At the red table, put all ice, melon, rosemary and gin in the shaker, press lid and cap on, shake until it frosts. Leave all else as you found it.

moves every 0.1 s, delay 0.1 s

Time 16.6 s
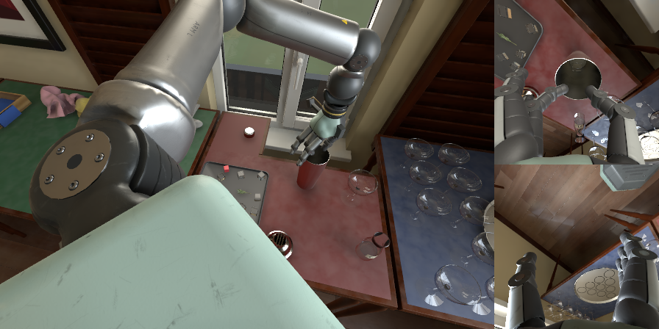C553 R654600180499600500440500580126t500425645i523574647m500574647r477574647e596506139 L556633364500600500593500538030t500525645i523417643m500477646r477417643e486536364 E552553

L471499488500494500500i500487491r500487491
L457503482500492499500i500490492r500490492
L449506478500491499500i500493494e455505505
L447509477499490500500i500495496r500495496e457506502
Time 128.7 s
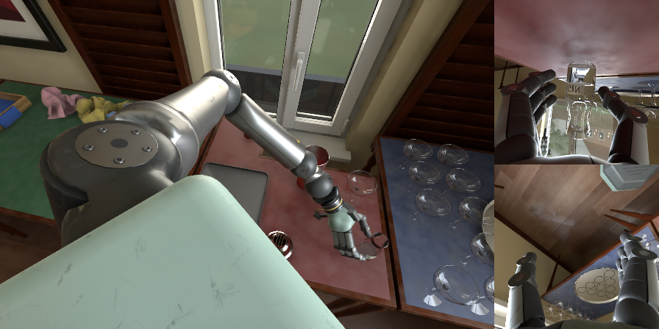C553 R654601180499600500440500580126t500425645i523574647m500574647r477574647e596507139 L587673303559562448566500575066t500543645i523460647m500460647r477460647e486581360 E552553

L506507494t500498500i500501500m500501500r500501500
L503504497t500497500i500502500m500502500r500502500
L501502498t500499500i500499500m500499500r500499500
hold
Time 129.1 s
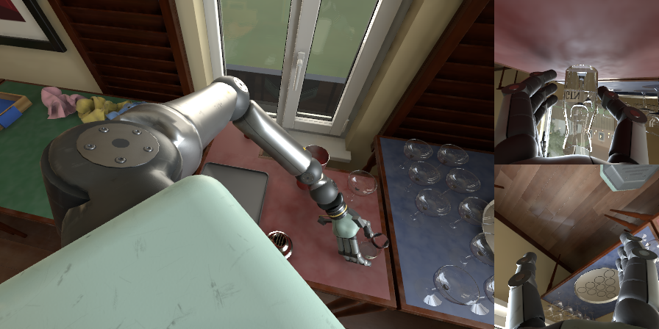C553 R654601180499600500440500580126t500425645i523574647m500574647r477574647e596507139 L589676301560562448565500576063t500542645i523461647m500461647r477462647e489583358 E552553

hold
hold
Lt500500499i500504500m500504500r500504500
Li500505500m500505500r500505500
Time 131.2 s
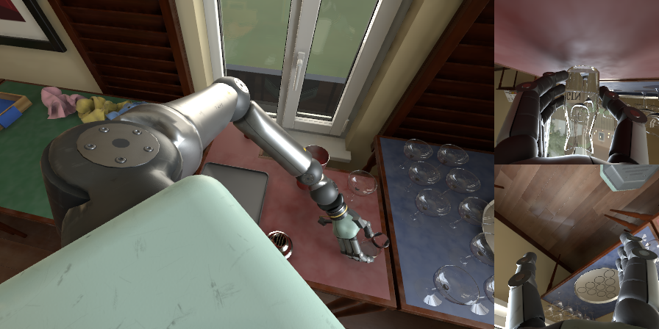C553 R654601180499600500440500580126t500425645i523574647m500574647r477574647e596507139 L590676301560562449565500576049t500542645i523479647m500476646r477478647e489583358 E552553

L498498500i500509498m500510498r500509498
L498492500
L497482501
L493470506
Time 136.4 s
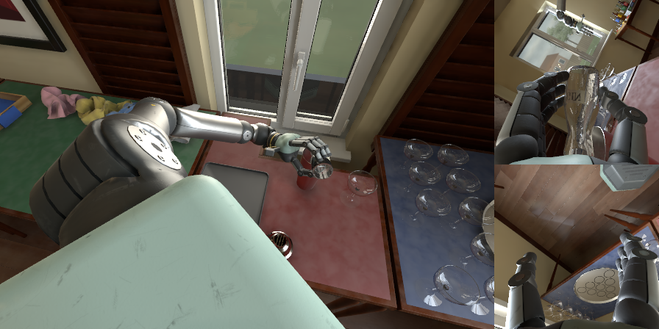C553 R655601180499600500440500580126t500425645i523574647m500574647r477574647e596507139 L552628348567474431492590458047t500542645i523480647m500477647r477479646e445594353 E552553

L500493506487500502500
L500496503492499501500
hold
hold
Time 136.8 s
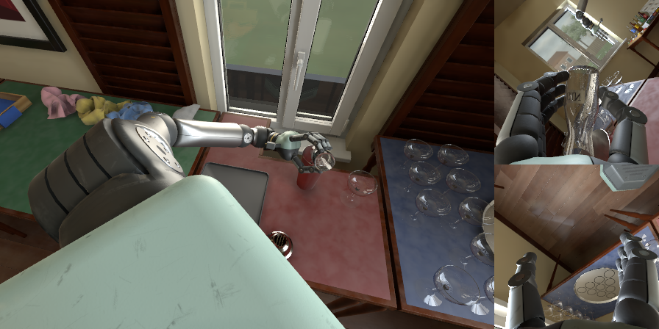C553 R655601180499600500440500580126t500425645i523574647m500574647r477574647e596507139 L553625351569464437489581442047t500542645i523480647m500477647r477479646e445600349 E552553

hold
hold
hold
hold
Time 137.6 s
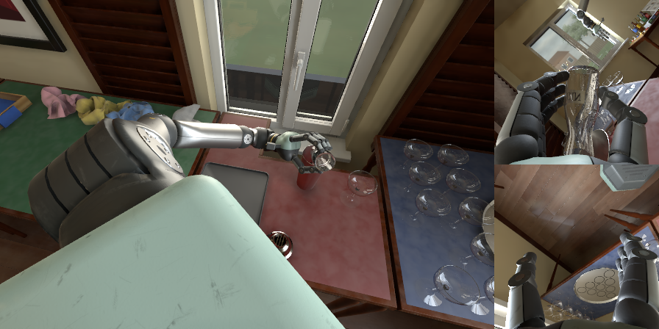C553 R655601180499600500440500580126t500425645i523574647m500574647r477574647e596507139 L553625351569464437490581442047t500542645i523480647m500477647r477479646e445600349 E552553

hold
L499501497506501499500
L498504493513501498500
L497508490521501496500
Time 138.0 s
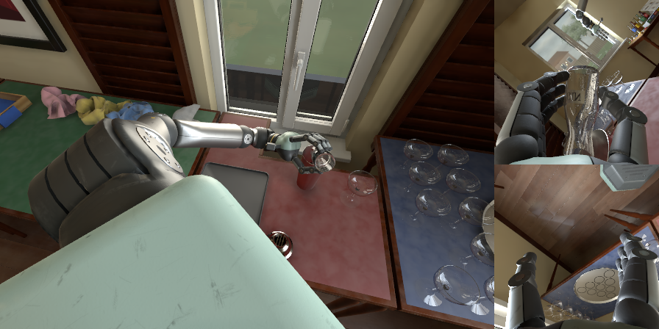C553 R655601180499600500440500580126t500425645i523574647m500574647r477574647e596507139 L553626350568467434490584447047t500542645i523480647m500477647r477479646e445597351 E552553

L497513486528500495500
L496515487530500495500
L496515489528500495500
L497513492528500495500e505465516
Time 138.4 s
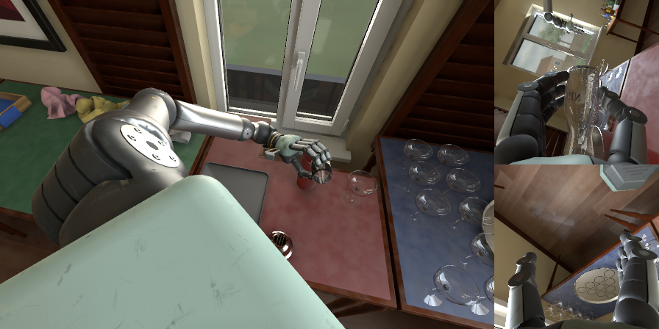C553 R655601180499600500440500580126t500425645i523574647m500574647r477574647e596507139 L552633345566490426497599484047t500542645i523480647m500477647r477479646e446583359 E552553

L497512493527501495500
L497512495529500495500
L497510494530500496500
L497492495530500496500
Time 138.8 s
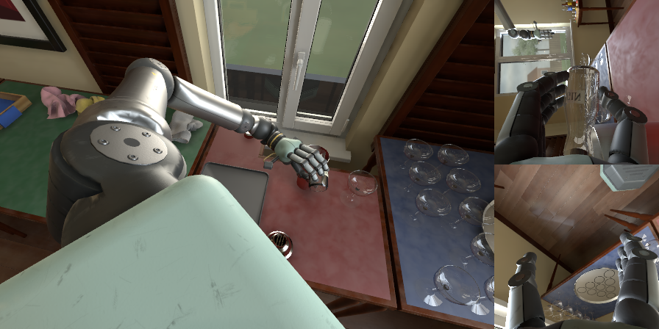C553 R655601180499600500440500580126t500425645i523574647m500574647r477574647e596507139 L551639342567516427506597526047t500542645i523480647m500477647r477479647e445570363 E552553

L501475492531502494500
L515473479529506492500
L531481466526511490500
L538499461525514489500
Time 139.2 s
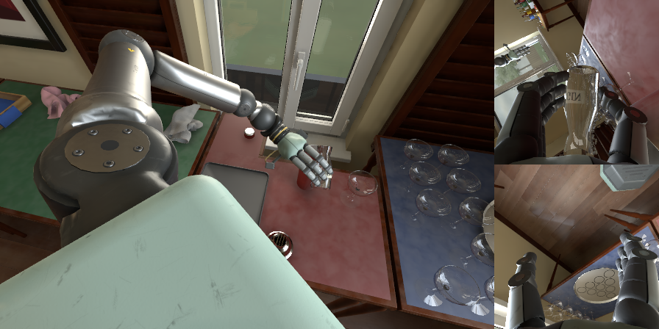C553 R655601180499600500440500580126t500425645i523574647m500574647r477574647e597507139 L556631336566538436518575564047t500542645i523480647m500477647r477479646e444560364 E552553

L537516462524514489500
L534529463524513488500e547509507
L531536465524513488500e550511504
L529539468524513488500e551515500
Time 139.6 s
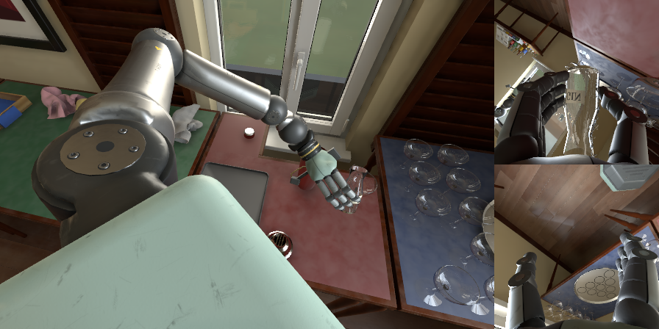C553 R655601180499600500440500580126t500425645i523574647m500574647r477574647e596507139 L571640320561550439544543579047t500542645i523480647m500477647r477479646e462563367 E552553

L528541469524512489500e551518496
L527545470523512490500e551521492
L525545473519510491500e546522489
L518541479511506494500
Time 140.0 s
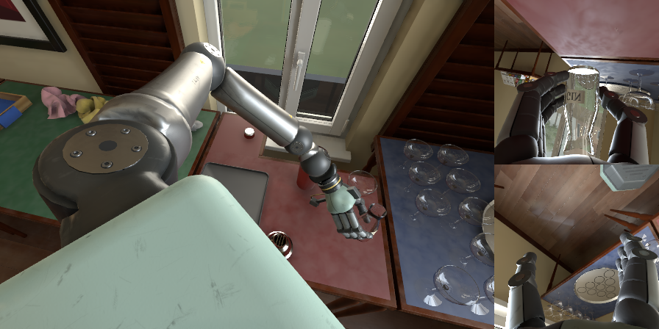C553 R654601180499600500440500580126t500425645i523574647m500574647r477574647e596507139 L584659307559560446563507577047t500542645i523480647m500477647r477479646e483572364 E552553

L512534486
L506526493
L502519496500499500500
L500512498
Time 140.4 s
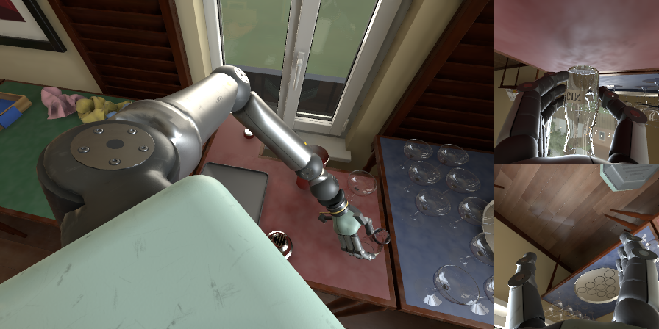C553 R654601180499600500440500580126t500425645i523574647m500574647r477574647e596507139 L589672301559561448566500575047t500542645i523480647m500477647r477479646e490579360 E552553

L500507499
hold
L499500501
hold
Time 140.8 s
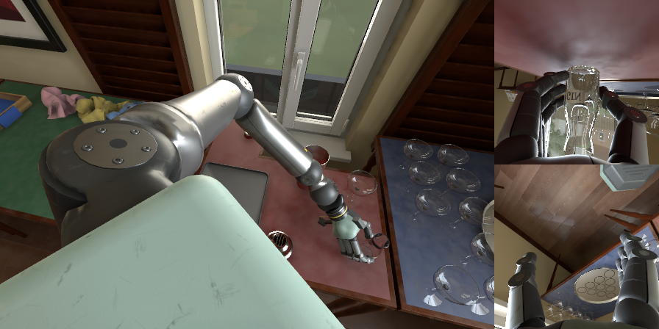C553 R654601180499600500440500580126t500425645i523574647m500574647r477574647e596507139 L589676300559561448566500575047t500542645i523480647m500477647r477479647e491581359 E552553

hold
hold
hold
hold
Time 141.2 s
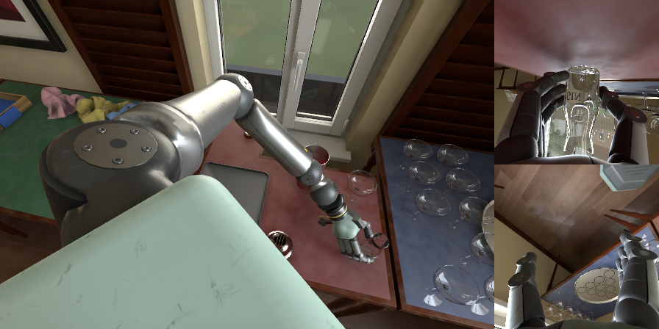C553 R654601180499600500440500580126t500425645i523574647m500574647r477574647e596507139 L589676301559561448566500575047t500542645i523480647m500477647r477479647e491581359 E552553

hold
hold
hold
hold
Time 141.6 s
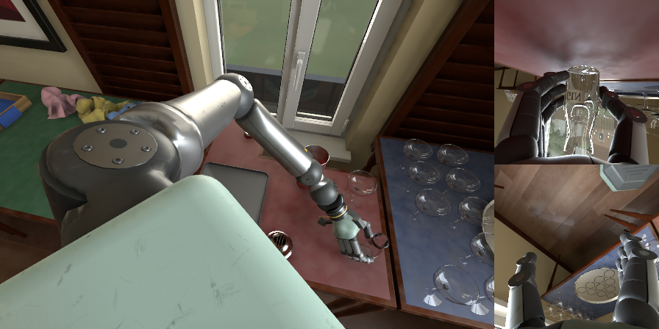C553 R654601180499600500440500580126t500425645i523574647m500574647r477574647e596507139 L589676301559562448566500576047t500542645i523480647m500477647r477479647e491581359 E552553

hold
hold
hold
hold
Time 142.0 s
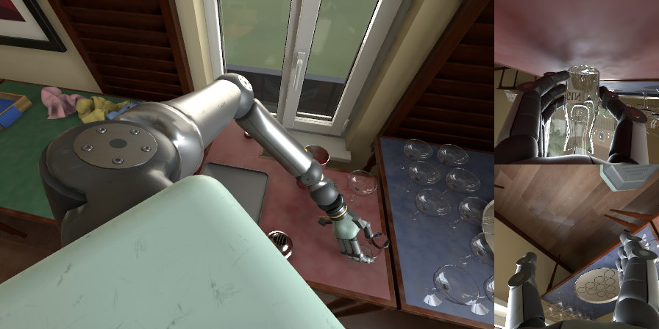C553 R654601180499600500440500580126t500425645i523574647m500574647r477574647e596507139 L589676301559562448566500576047t500542645i523480647m500477647r477479647e491581359 E552553

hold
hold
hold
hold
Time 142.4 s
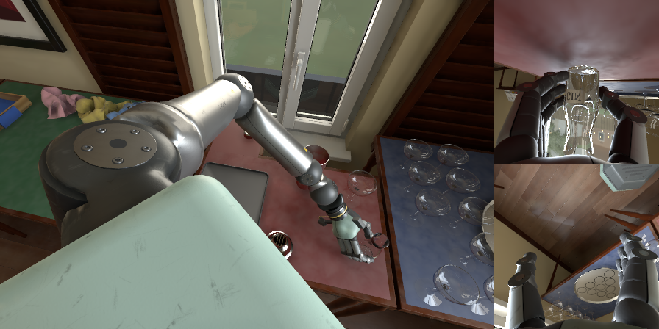C553 R654601180499600500440500580126t500425645i523574647m500574647r477574647e596507139 L589676301559562448566500576047t500542645i523480647m500477647r477479647e491581359 E552553

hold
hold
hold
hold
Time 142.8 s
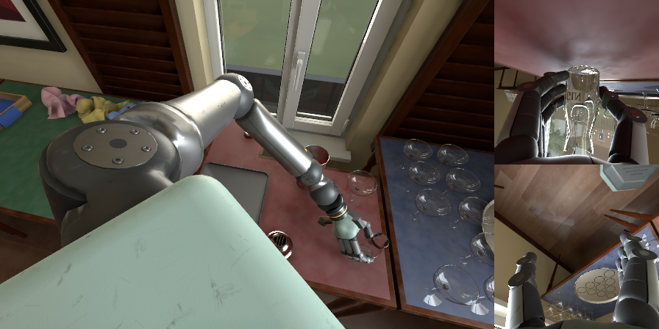C553 R654601180499600500440500580126t500425645i523574647m500574647r477574647e596507139 L589676301559562448566500576047t500542645i523480647m500477647r477479647e491581359 E552553

L499499500
hold
hold
hold
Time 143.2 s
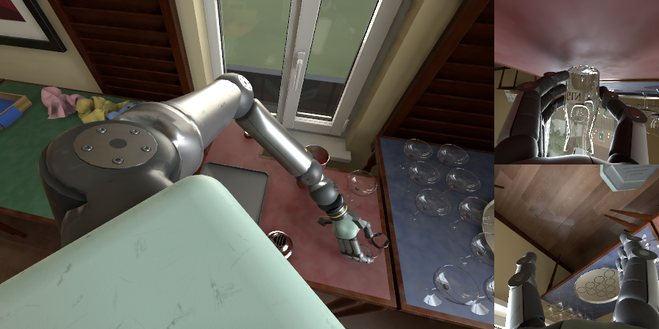C553 R654601180499600500440500580126t500425645i523574647m500574647r477574647e596507139 L589676301559562448566500576047t500542645i523480647m500477647r477479647e491581359 E552553

hold
hold
hold
hold
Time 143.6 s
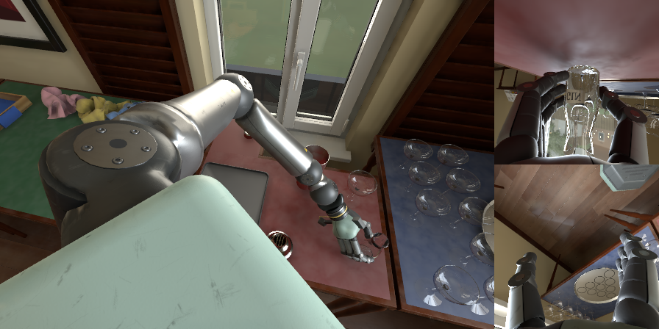C553 R654601180499600500440500580126t500425645i523574647m500574647r477574647e596507139 L589676301559562448566500576047t500542645i523480647m500477647r477479647e491581359 E552553

hold
Lt500488498i500506498m500507498r500506498
Lt500497500i500501500m500502500r500501500
Lt500501500i500499500m500499500r500499500
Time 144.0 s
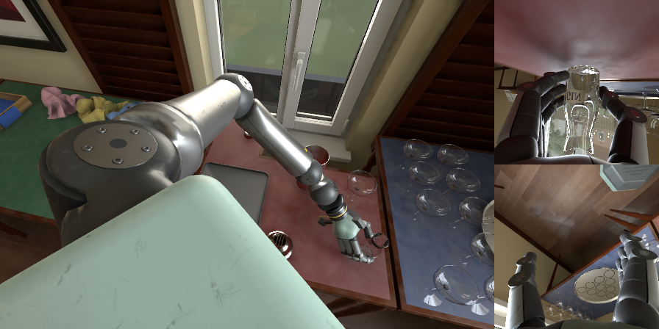C553 R654601180499600500440500580126t500425645i523574647m500574647r477574647e596507139 L589676301559562448566500576048t500542645i523480647m500477647r477479647e491581359 E552553

hold
Lt500501500i500499500m500499500r500499500
Li500499500m500499500
Lt500504500i500496500m500496500r500496500
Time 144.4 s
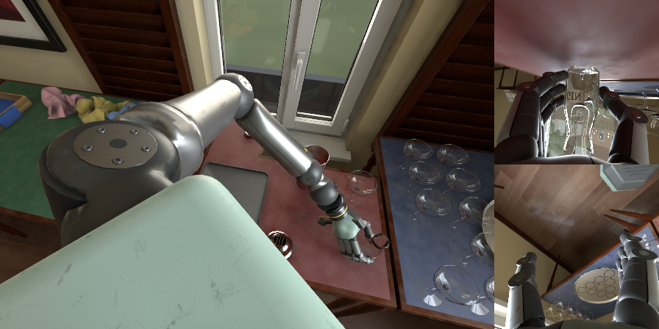C553 R654601180499600500440500580126t500425645i523574647m500574647r477574647e596507139 L589676301559562448566500576051t500544645i523479647m500475647r477477647e491581359 E552553

Lt500508500i500489500m500490500r500489500
Lt500511500i500484500m500484500r500483500
Lt500510500i500481500m500483500r500481500
Lt500506500i500485500
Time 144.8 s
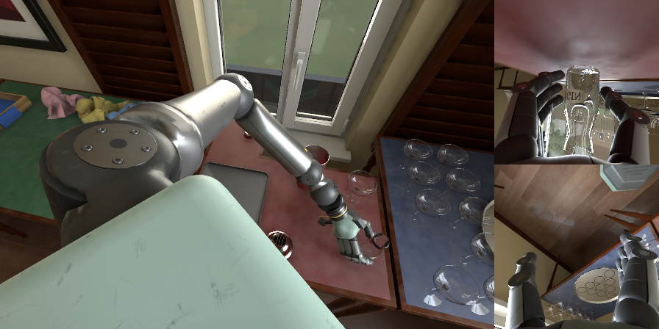C553 R654601180499600500440500580126t500425645i523574647m500574647r477574647e596507139 L589676301559561448566500576070t500551645i523467647m500464647r477466647e491581359 E552553

Lt500501500
L498498501t500499500
L495495502t500497500
L492491504t500497500
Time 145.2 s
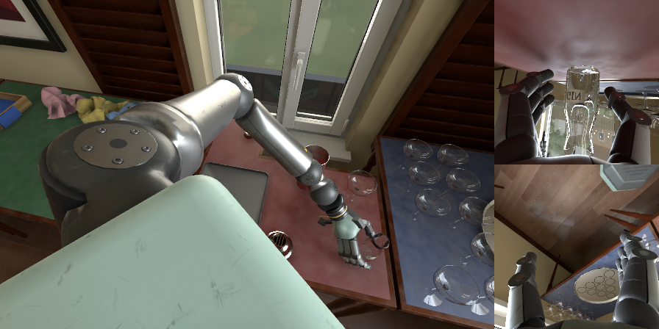C553 R654601180499600500440500580126t500425645i523574647m500574647r477574647e596507139 L589675301559561448566500576082t500554645i523456647m500455647r477456647e490581359 E552553

L488486507t500497500
L484483510t500497500
L478482511t500496500
L470482510500501501500t500496500
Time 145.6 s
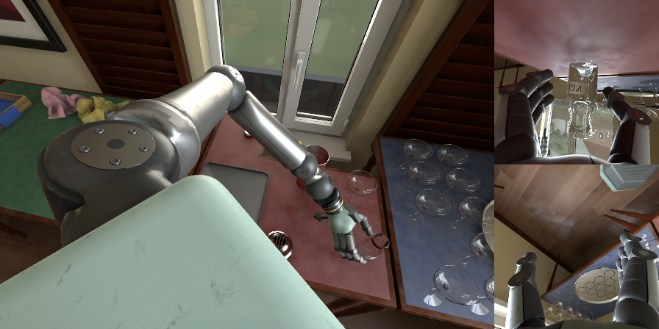C553 R654601180499600500440500580126t500425645i523574647m500574647r477574647e596507139 L584670304560562448565500576079t500551645i523456647m500455647r477455647e482576363 E552553

L458483507503500504500t500496500
L451484504507499508500
L448486501512499514500e478470507
L451488498515498519500e495469505
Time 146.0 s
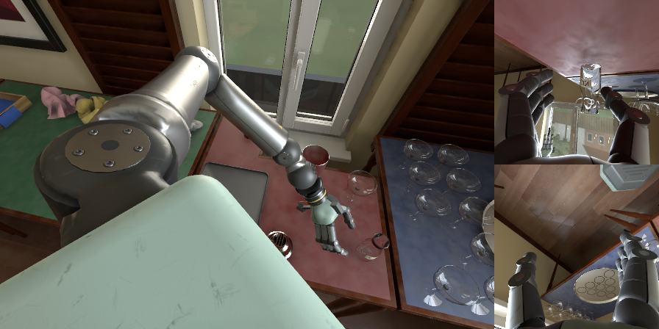C553 R654601180499600500440500580126t500425645i523574647m500574647r477574647e596507139 L565663307554570454565500576075t500548645i523456647m500455647r477455647e469565367 E552553

L452490497517497522500
L452492497518498523500
L452492497518498524500
L453493497517498523500
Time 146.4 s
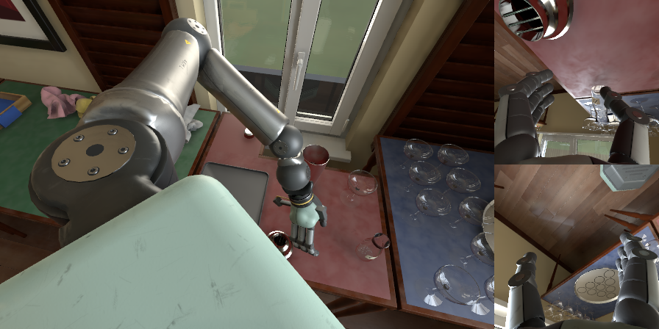C553 R655601180499600500440500580126t500425645i523574647m500574647r477574647e596506139 L544659307530592476562500579075t500547645i523456647m500455647r477455647e475554368 E552553

Re501499501 L460494498515498520500e550481493
Re501499501 L468495499512498516500e547484490
L477496500509498512500
L484498500506499508500
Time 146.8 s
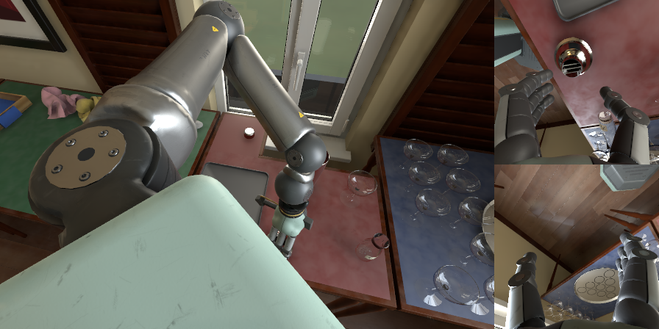C553 R655601180499600500440500580126t500425645i523574647m500574647r477574647e596507139 L528657307506600496559500581075t500547645i523456647m500455647r477455647e492548364 E552553

L491499500
L496500500501500502500
L499500500
hold
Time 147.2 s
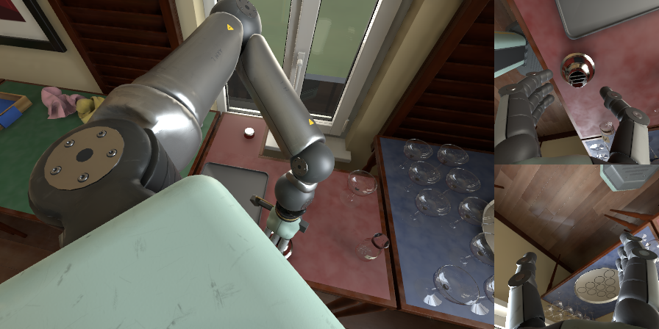C553 R654601180499600500440500580126t500425645i523574647m500574647r477574647e596507139 L525657307500600500558500581075t500547645i523456647m500455647r477455647e495548363 E552553

hold
hold
L498500500
hold
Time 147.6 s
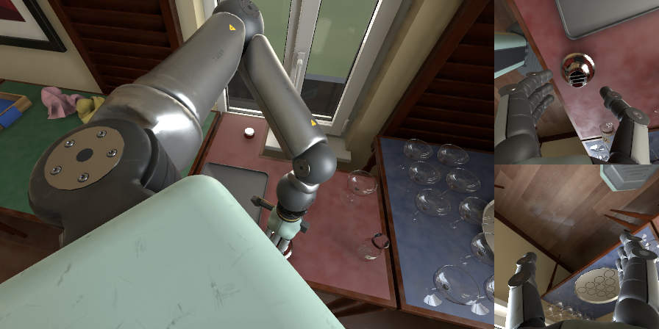C553 R654601180499600500440500580126t500425645i523574647m500574647r477574647e596507139 L525657307500600500558500581075t500547645i523456647m500455647r477455647e495548363 E552553

hold
hold
L500509501t500498500i500502500m500502500r500502500
L502518501500499500500t500495500i500505500m500505500r500505500
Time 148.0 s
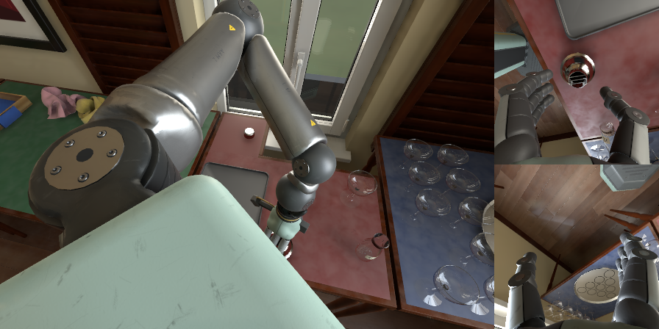C553 R655601180499600500440500580126t500425645i523574647m500574647r477574647e596507139 L525657307500600500558500581075t500547645i523456647m500455647r477455647e495549363 E552553

L501522500t500492500i500509500m500509500r500509500e499523501
L500521500t500489500i500510500m500511500r500510500e495526501
L498517501t500497500i500501500m500501500r500501500
L498511500500500499500t500491499i500504499m500504499r500504499
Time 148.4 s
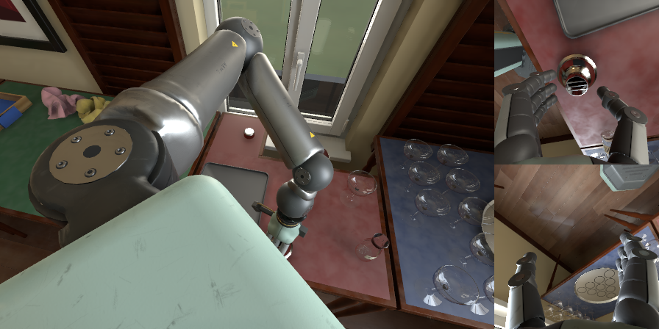C553 R654602180499600500440500580126t500425645i523574647m500574647r477574647e596507139 L525667307499600500558500582058t500540645i523464647m500464647r477464647e495558363 E552553

L498506499t500499500
L499504500i500501500m500501500r500501500
Lt500494499i500504500m500504500r500504500
Lt500499500i500501500m500501500r500501500
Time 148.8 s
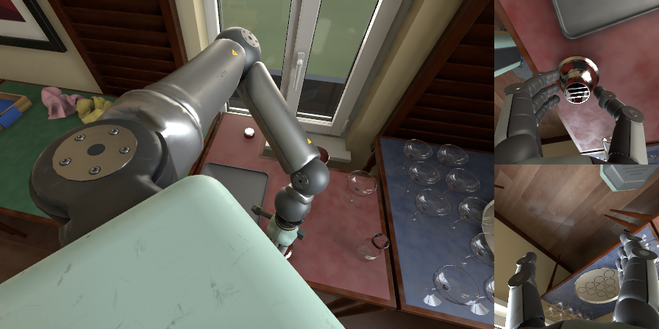C553 R654602180499600500440500580126t500425645i523574647m500574647r477574647e596507139 L525670307500600500558500582054t500537645i523466646m500465646r477465646e495560363 E552553

Lt500495500i500502500m500502500r500502500
Lt500500501
Lt500499500i500502500m500502500r500501500
Lt500496500i500505500m500505500r500505500
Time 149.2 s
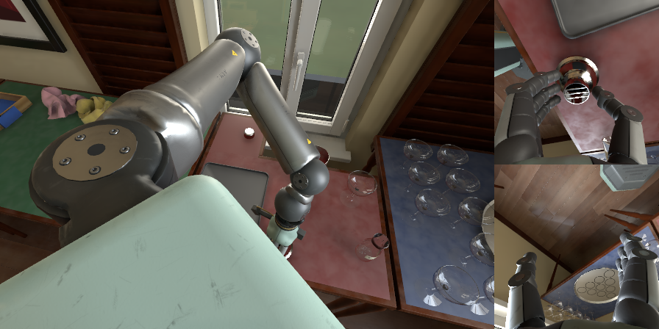C553 R654602180499600500440500580126t500425645i523574647m500574647r477574647e596507139 L525670307500600500558500582049t500534645i523467647m500467647r477467646e494560363 E552553

Lt500495500
Lt500495500i500505500m500505500r500505500
Lt500495500i500505500m500505500r500505500
Lt500495500i500505500m500505500r500505500
